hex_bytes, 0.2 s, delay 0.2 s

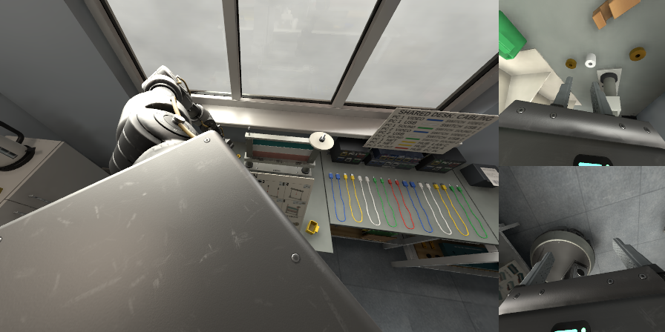R 239 954 -394, 0 100 -1, -17 -1 -99, 110. L -97 768 532, 42 86 -29, 56 0 83, 34. Base. Head 55 57. Camera 1608, 0 84 55, 100 0 0

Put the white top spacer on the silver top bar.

80080080080080080000082D81784B8047F3826AFD800800800800800
